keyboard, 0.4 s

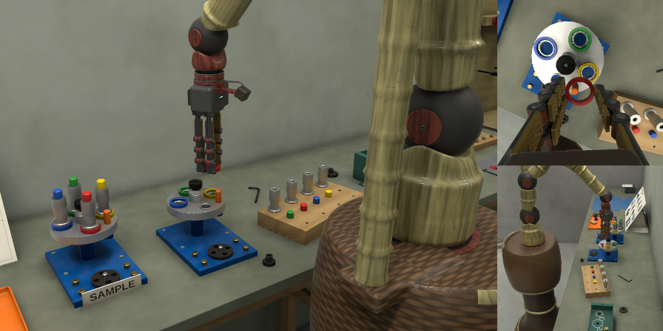R -80 418 1071, 1 100 1, 38 -1 92, 40. Base. Camera 618, 0 37 93, 100 -1 0

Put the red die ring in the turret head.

> a9 f48 s36 q11 x39
